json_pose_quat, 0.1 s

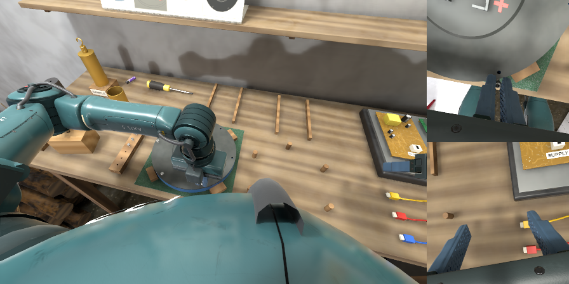R 412 -364 133, 49 4 -87, 9 -100 0, 76. L 303 99 64, -1 -1 -100, -1 -100 1, 8. Base. Head 14 53. Camera 101 18 515, 58 15 -80, 24 -97 0
{"right": {"position": [0.412, -0.364, 0.133], "rotation": [0.012, -0.966, -0.043, -0.255], "gripper": 0.076}, "left": {"position": [0.303, 0.099, 0.064], "rotation": [0.003, 1.000, -0.004, -0.003], "gripper": 0.008}, "base": [0.000, 0.000, 0.000], "head": [0.244, 0.925]}

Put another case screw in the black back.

{"left": {"position": [0.307, 0.099, 0.060], "gripper": 0.000}}
